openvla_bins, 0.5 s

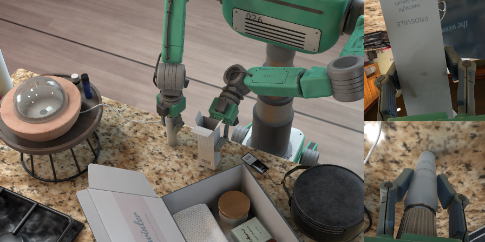R -32 13 1742, -1 63 77, 75 52 -41, 33. L 75 65 1645, -44 86 -25, 87 34 -35, 52. Camera 1386, -3 -67 -74

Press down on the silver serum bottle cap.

128 127 126 128 128 128 60 128 128 128 128 128 128 108
